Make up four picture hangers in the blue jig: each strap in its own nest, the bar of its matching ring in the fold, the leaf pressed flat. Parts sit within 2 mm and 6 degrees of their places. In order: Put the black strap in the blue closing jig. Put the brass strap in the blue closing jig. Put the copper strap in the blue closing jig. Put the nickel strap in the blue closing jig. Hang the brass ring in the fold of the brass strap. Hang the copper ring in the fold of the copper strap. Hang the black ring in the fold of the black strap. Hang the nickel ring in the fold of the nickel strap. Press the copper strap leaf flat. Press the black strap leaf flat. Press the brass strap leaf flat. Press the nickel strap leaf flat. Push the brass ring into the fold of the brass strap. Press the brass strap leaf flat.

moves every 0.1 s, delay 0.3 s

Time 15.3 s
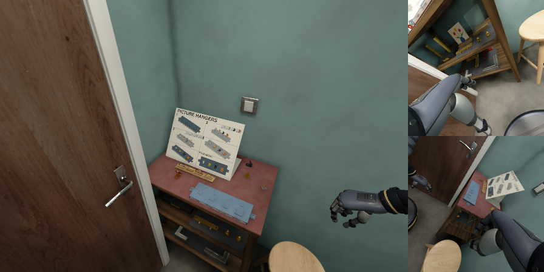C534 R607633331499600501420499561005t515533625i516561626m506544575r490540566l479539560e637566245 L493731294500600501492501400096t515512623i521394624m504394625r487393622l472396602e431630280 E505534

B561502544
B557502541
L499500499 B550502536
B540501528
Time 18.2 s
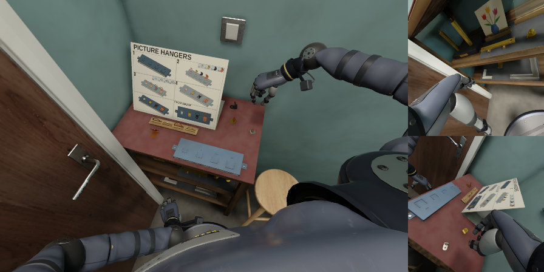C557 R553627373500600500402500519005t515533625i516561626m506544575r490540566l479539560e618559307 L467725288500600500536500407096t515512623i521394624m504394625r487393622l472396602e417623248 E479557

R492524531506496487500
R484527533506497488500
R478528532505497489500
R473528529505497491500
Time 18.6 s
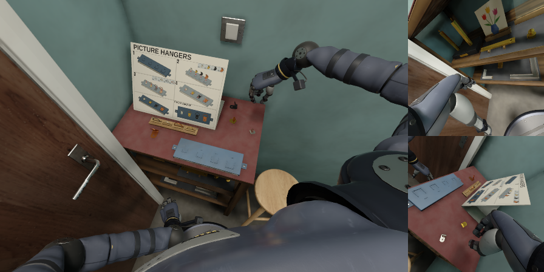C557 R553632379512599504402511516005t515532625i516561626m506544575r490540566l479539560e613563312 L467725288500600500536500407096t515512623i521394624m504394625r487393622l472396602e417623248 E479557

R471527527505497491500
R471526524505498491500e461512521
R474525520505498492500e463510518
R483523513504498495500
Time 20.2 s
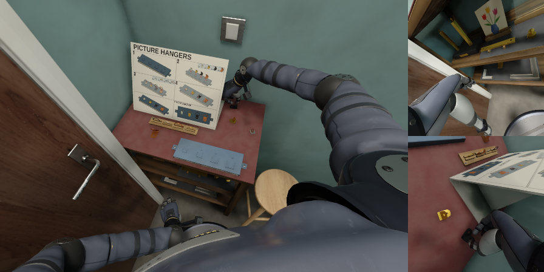C557 R536660404538590520407536511005t515532625i516561626m506544575r490540566l479539560e580578333 L467725288500600500536500407096t515512623i521394624m504394625r487393622l472396602e417623248 E479557

R501503500
hold
hold
Rt500506500i501495500
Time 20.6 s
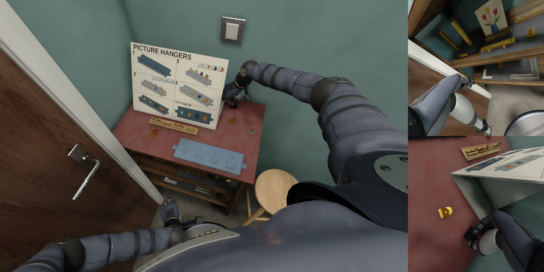C557 R538663405538590520407536511005t515532625i516561626m506544575r490540566l479539560e579580332 L467725288500600500536500407096t515512623i521394624m504394625r487393622l472396602e417623248 E479557

Rt500507500
Rt500507500i501494500
Rt500506500i500494500
Ri500495500
Rt500505498i500496498
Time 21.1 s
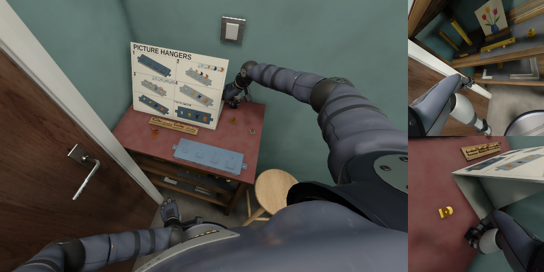C557 R538663405538590520407536511000t515537625i516558626m506544574r490540566l479539560e579580332 L467725288500600500536500407096t515512623i521394624m504394625r487393622l472396602e417623248 E479557

Rt501509496i502492496m500500498r500500498l500501498
Rt501514495i502489495m500500497r500500497l501500497
Rt501512496m500500497r500500497l501500497
R500499500m500500497r500500497l501501497
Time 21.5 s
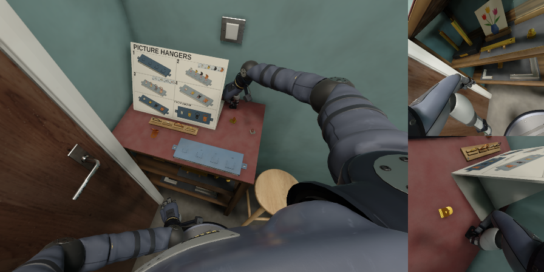C557 R538663405538590520407536511000t515540625i516554626m506544574r490540566l479539560e579580332 L467725288500600500536500407096t515512623i521394624m504394625r487393622l472396602e417623248 E479557

R500493500i502488496m500500497r500500497l501500497
R501487499500498500500m500500497r500500497l500500498
R506481495500493500500m500500497r500500497l500500498
R511478490500488499500
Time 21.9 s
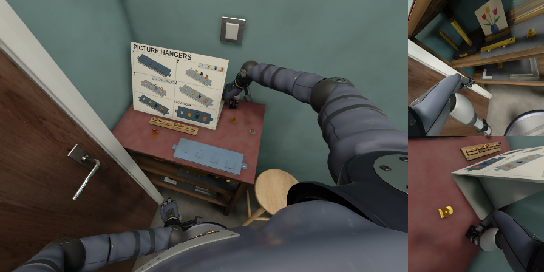C557 R538663405538590520407536511000t515542624i516554625m506544571r490540562l479539556e579580332 L467725288500600500536500407096t515512623i521394624m504394625r487393622l472396602e417623248 E479557

R515478485501485498500m500500497r500501498l500501498
R517481480501483498500
R517483474500482498500m500500497r500501498l500501498e530485486
R515485470500482498500e530484484
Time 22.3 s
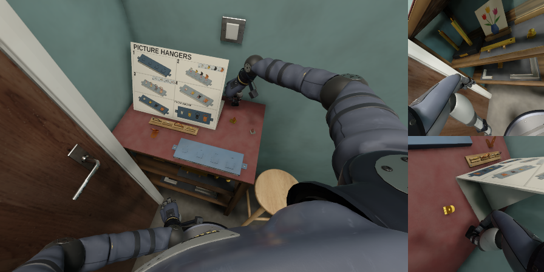C557 R540656403536590524407537502000t515542624i516554626m506544567r490540559l479540553e585577331 L467725288500600500536500407096t515512623i521394624m504394625r487393622l472396602e417623248 E479557

R511486466501482499500
R506489462500482499500m500501499r499502499l500501500
R499491458500483498500
R493493457501483498500
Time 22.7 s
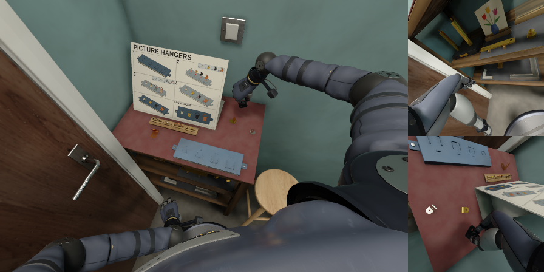C557 R547648393531589534411540479000t515542624i516554626m506544564r491541557l478541551e598571325 L467725288500600500536500407096t515512623i521394624m504394625r487393622l472396602e417623248 E479557

R486496456501482499500
R480499455501482499500
R474502456501483499500
R470503458501484499500
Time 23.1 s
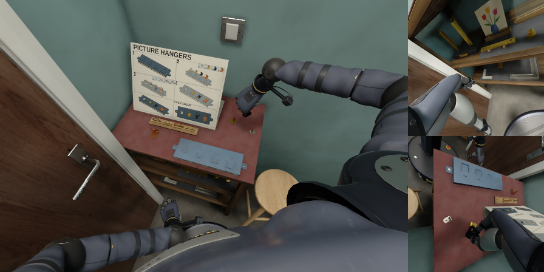C557 R546644375523587543420542457000t515542624i516554626m506545563r490543556l478542551e608566318 L467725288500600500536500407096t515512623i521394624m504394625r487393622l472396602e417623248 E478557

R467505460501484499500
R465508463501483499500e486509512
R464511466501483499500t504511496
R465513470502483500500
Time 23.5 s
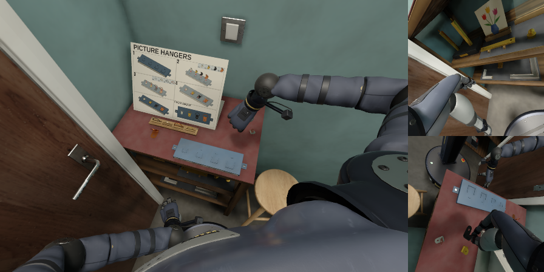C557 R535644357512586550435545439000t513543624i517553625m506545563r490543556l478542551e609567316 L467725288500600500536500407096t515512623i521394624m504394625r487393622l472396602e417623248 E478557

R471517475501483500500
R477519481501485500500
R487518490501490500500
R495516496
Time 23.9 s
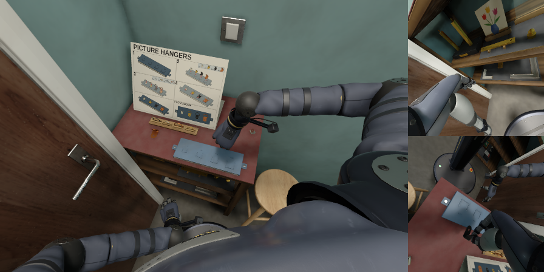C557 R520648342500584554453547426000t514543624i517553625m506545563r490543556l478542551e602572321 L467725288500600500536500407096t515512623i521394624m504394625r487393622l472396602e417623248 E478557

R499510499
hold
hold
hold
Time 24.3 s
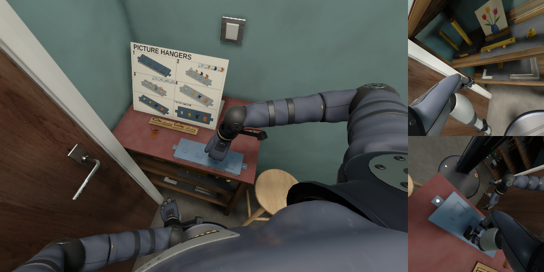C557 R513656337492584554465548420000t514543624i517553625m506545563r490543556l478542551e596578324 L467725288500600500536500407096t515512623i521394624m504394625r487393622l472396602e417623248 E479557

hold
R501500500500497507500
R502500501501495514500
R504500501501496515500
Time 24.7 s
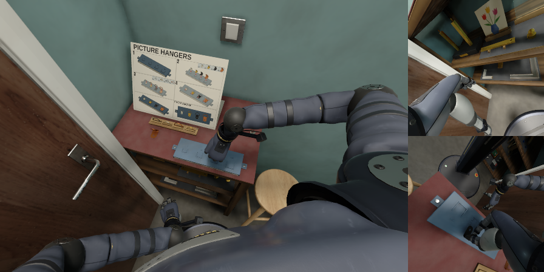C557 R513657337492584554465548420000t515543624i517553625m506545563r490543556l478542551e596578324 L467725288500600500536500407096t515512623i521394624m504394625r487393622l472396602e417623248 E479557

R503500500501496512500
R501502500501498507500
R499503499500499503500
R498503498t504511496i502490496
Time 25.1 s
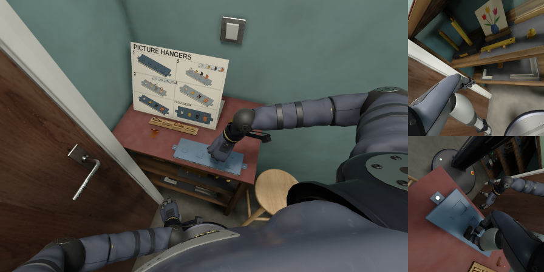C557 R513657337476581554462543418000t515543624i517553625m506545563r490543556l478542551e602576319 L467725288500600500536500407096t515512623i521394624m504394625r487393622l472396602e417623248 E479557

R499502497500500500500
R500502496
R499502495
R498502494499500500500
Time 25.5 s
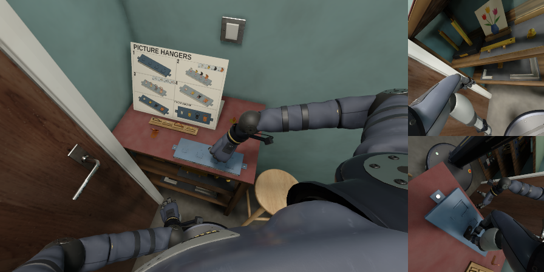C557 R513657337470579554461541418000t515542624i517552625m506545563r490543556l478542551e604576318 L467725288500600500536500407096t515512623i521394624m504394625r487393622l472396602e417623248 E479557

R498501493498500500500
R498501492498500500500
R498501492497500500500
R499502495495500501500
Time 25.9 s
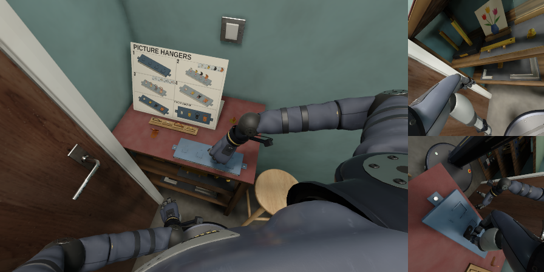C557 R512658335469579554461541418000t515542624i517552625m506545563r490543556l478542551e604577318 L467725288500600500536500407096t515512623i521394624m504394625r487393622l472396602e417623248 E478557

R500502499493500502500
R500502502491500503500
R501502502491500503500
R500502502494500502500
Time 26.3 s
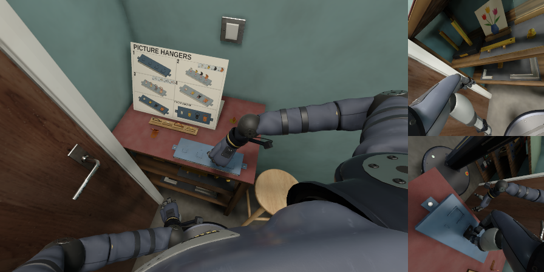C557 R511658332469581550460537416000t515542624i517552625m506545563r490543556l478542551e604577318 L467725288500600500536500407096t515512623i521394624m504394625r487393622l472396602e417623248 E479557

Rt503510497i500494498
Rt501503499i500498499
Rt500499500i500501500
Rt501498500i501502500
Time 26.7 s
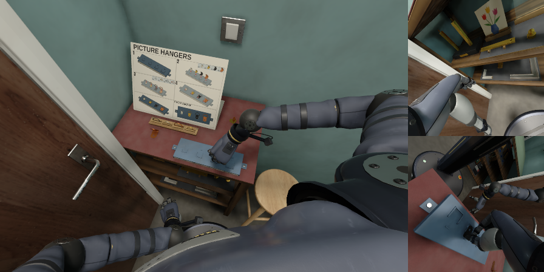C557 R511658333466584541459526412000t515542624i517552625m506545563r490543556l478542551e604577318 L467725288500600500536500407096t515512623i521394624m504394625r487393622l472396602e417623248 E479557

Rt501497500i500503500
R500501500t501496500i500504500
Rt501493500i499506500m500498503r500500503l501498503
Rt500495500m500499504r500499504l500499503
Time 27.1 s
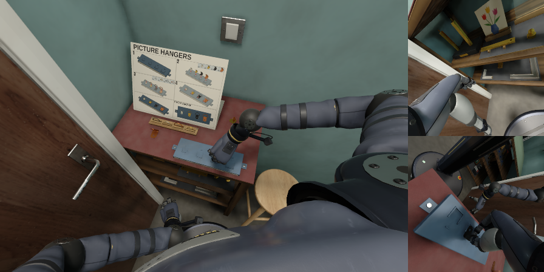C557 R511659333465585540459525412000t514540625i517554625m506545563r490543556l478542551e604577318 L467725288500600500536500407096t515512623i521394624m504394625r487393622l472396602e417623248 E478557

Rm500499508r500498507l500498505
Rl500499503
Rm500501504r500500503
Ri499500500m500500502r500500502l501500502
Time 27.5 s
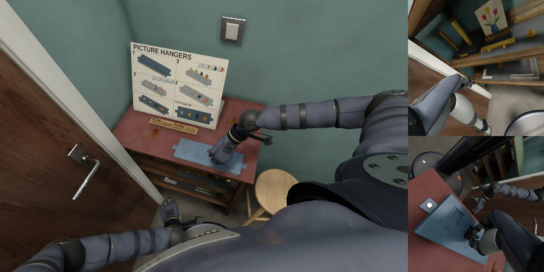C557 R511659332466585540459525412003t515533625i517559625m506544566r490542559l478541553e604577318 L467724288500600500536500407096t515512623i521394624m504394625r487393622l472396602e417623248 E479557

Rm500500502r500500502
hold
Rm500500502r500499501l500500502
R500498499i500501500
R504490495r500500501
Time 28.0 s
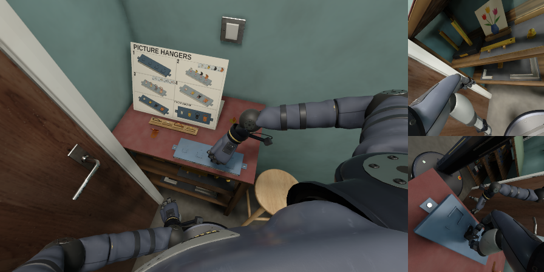C557 R511659333466585540459525412004t515533625i516561625m506543573r490541565l479540558e604577318 L467725288500600500536500407096t515512623i521394624m504394625r487393622l472396602e417623248 E479557

R508482493500501499500
R514483497499507497500
R518488503499514495500
R522492510499518494500
R524493515498518494500
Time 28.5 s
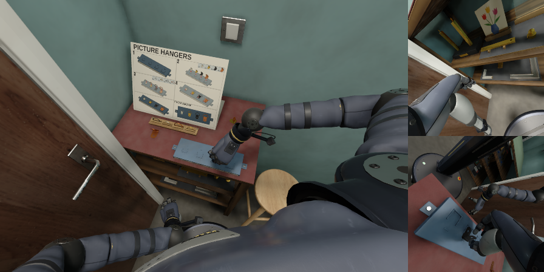C557 R513655331466585541459525413004t515533625i516561625m506543575r490540566l478539560e606574316 L467725288500600500536500407096t515512623i521394624m504394625r487393622l472396602e417623247 E479557

R526495518498518494500
R527495520498518494500e508487494
R528496523497518494500
R528496525497519494500
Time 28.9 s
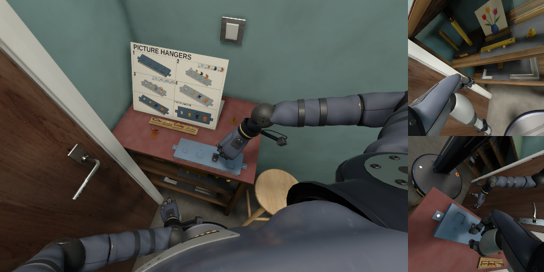C557 R523651335484588545441528424004t515533625i516561625m506543575r490540566l478539560e612569312 L467725288500600500536500407096t515512623i521394624m504394625r487393622l472396602e417623248 E479557

R527497526497519494500
R525497527496518495500
R522498527496518495500
R520498528496518495500
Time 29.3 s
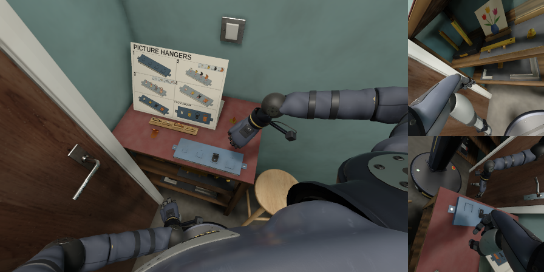C557 R536649344504590543425531441004t515533625i516561625m506543575r490540566l478539560e615565310 L467725288500600500536500407096t515512623i521394624m504394625r487393622l472396602e417623248 E479557

R516498528495518496500
R513499527495518496500
R509500526495518496500
R505501526495518497500
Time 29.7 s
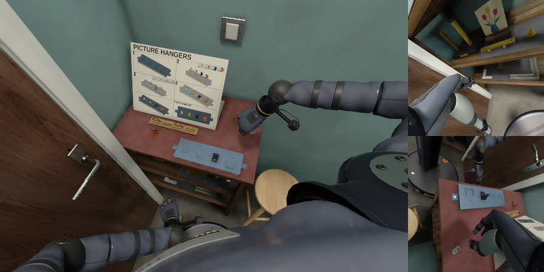C557 R547648356521592534414534462004t515533625i516561625m506543575r490540566l478539560e615564310 L467725288500600500536500407096t515512623i521394624m504394625r487393622l472396602e417623248 E478557

R502501525495518497500
R499502523494518497500
R494502521494518498500e482505516
R491502520495518499500e480503518
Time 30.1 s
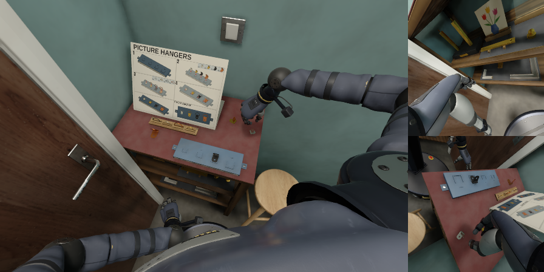C557 R552648367533593518408536483004t515533625i516561625m506543575r490540566l478539560e610566315 L467725288500600500536500407096t515512623i521394624m504394625r487393622l472396602e417623248 E478557

R488503519495518499500e479504517
R486504516494518499500e478509515
R484505514494518500500e478509514
R482506513494518500500
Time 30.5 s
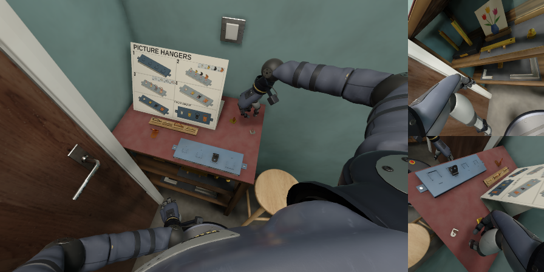C557 R550649376538592500408538505004t515533625i516561625m506543575r490540566l478539560e603568322 L467725288500600500536500407096t515512623i521394624m504394625r487393622l472396602e417623248 E479557

R482505511494518500500
R482506509494518501500
R483507507495518502500
R485508505495517502500
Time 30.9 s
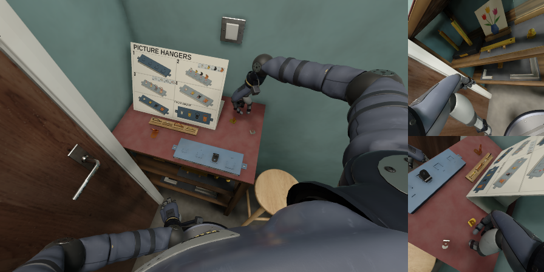C557 R543651382536591480412540527004t515533625i516561625m506543575r490540566l478539560e593572328 L467725288500600500536500407096t515512623i521394624m504394625r487393622l472396602e417623248 E479557

R488511504496514502500
R492514503497510501500
R496510501
R498503500
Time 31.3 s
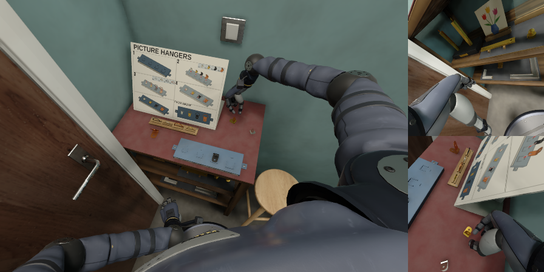C557 R535654384527589464421542545004t515533625i516561625m506543575r490540566l478539560e585575331 L467725288500600500536500407096t515512623i521394624m504394625r487393622l472396602e417623248 E479557

hold
hold
hold
R502505498
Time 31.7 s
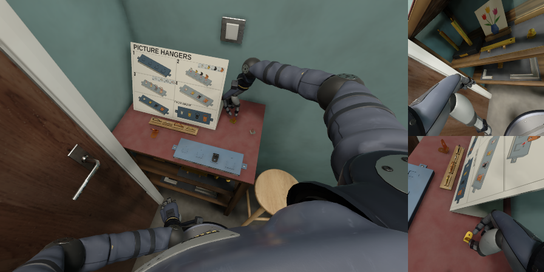C557 R533658385522588459425542551004t515533625i516561625m506543575r490540566l478539560e582578332 L467725288500600500536500407096t515512623i521394624m504394625r487393622l472396602e417623247 E479557

R503509496
R503510495500501500500
R502509495
R502508496
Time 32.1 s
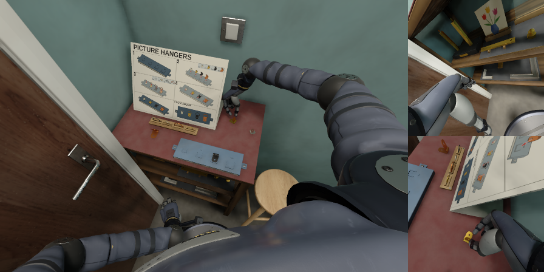C557 R533659385522589459425542551004t515533625i516561625m506543575r490540566l478539560e582578332 L467725288500600500536500407096t515512623i521394624m504394625r487393622l472396602e417623248 E478557

R501506497
hold
hold
Rt500505500i500497500
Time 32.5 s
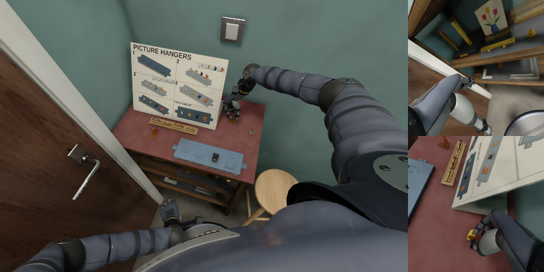C557 R534663383522589459426542552004t515533625i516561625m506543575r490540566l478539560e583580331 L467725288500600500536500407096t515512623i521394624m504394625r487393622l472396602e417623248 E478557

Ri500496500
Rt500506500
Rt500505500i501496500
Rt500505500i501496501
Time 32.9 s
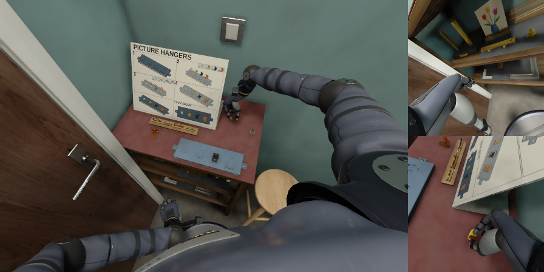C557 R534664382522589459426542552003t515534625i516561625m506543575r490540566l478539560e583580331 L467725288500600500536500407096t515512623i521394624m504394625r487393622l472396602e417623248 E479557

Rt500504500i501496501
Ri501494500
Rt500505498i500495497m500500499r500500499l501500499
Rt501510496i501492496m500500497r500500497l501500498
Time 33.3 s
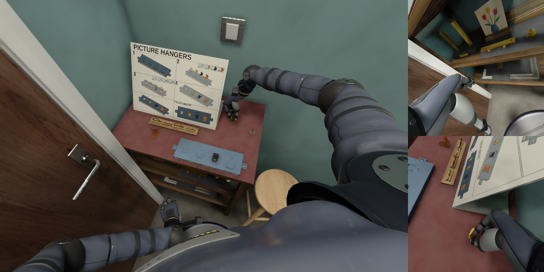C557 R534664382522589459426542552000t515540625i516556626m506543575r490540566l478539560e583580331 L467725288500600500536500407096t515512623i521394624m504394625r487393622l472396602e417623248 E479557

Rt501513495i501489496l501500497
Ri502489496m500500497r500500497
R501499500t501510496m500500497r500500497l500500498
R501494500500498500500m500500497r500500497l500500498
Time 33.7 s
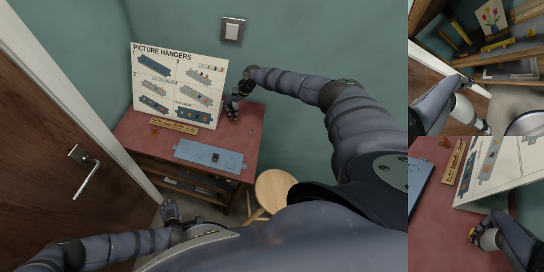C557 R534664382522589459426542552000t515542624i516554625m506544573r490540565l479540559e583580331 L467725288500600500536500407096t515512623i521394624m504394625r487393622l472396602e417623248 E479557

R502488500500496500500m500500497r500500497l500500498
R506487499500490499500m500500497r500500497l501501498
R511489498500484499500
R513490496500482499500t502511496m500500497r500501497l500501498e504492501
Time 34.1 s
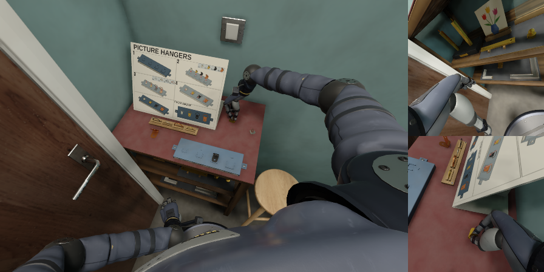C557 R535663382522589459425542551000t515543624i517554625m507544569r490540561l479540556e584580331 L467725288500600500536500407096t515512623i521394624m504394625r487393622l472396602e417623248 E479557

R514491495500481498500e505491501
R513492493500481498500
R512493491500481498500m500501498r500501499l500501498
R509492490500481499500
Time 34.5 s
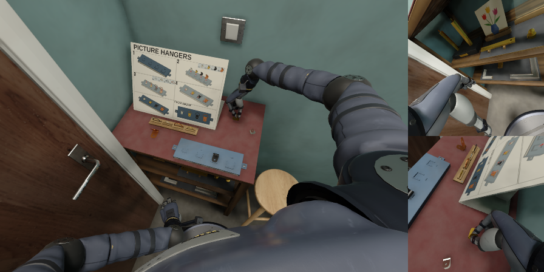C557 R539658382531588465417543535000t515543624i517554625m507544566r490540558l479541553e585577331 L467725288500600500536500407096t515512623i521394624m504394625r487393622l472396602e417623248 E479557

R506493488501481499500
R502494486501482499500r499501499
R497495484500482498500
R492495481500481498500
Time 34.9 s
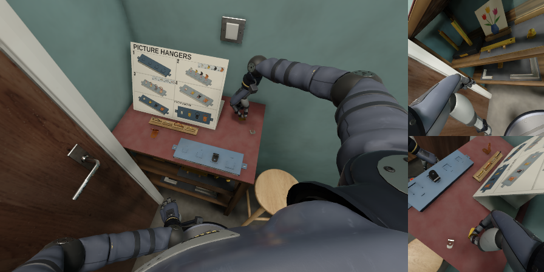C557 R544654378542588476411545510000t515543624i517554625m507545563r490542557l478542551e588574330 L467724288500600500536500407096t515512623i521394624m504394625r487393622l472396602e417623248 E479557

R487496480501481499500
R482497478501481499500
R477498476501481499500e494497504
R471498475501482499500
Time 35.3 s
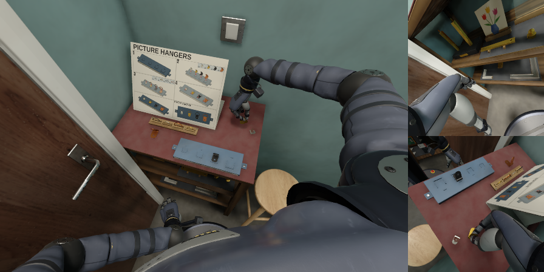C557 R544652372549587491413547486000t515543624i517554625m507545563r490542556l478542551e591573329 L467724288500600500536500407096t515512623i521394624m504394625r487393622l472396602e417623248 E478557

R467499475501482499500
R464500474501481499500
R462501474501481499500
R460502475501481500500
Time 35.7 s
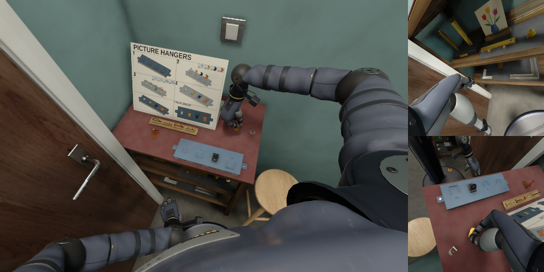C557 R534651363550586506421549463000t515543624i517554625m507545563r490542556l478542551e589572330 L467725288500600500536500407096t515512623i521394624m504394625r487393622l472396602e417623248 E478557

R460503475501481500500
R461504476501482500500e468504510
R463504479501482500500e468505508
R468505482501481500500e470506505
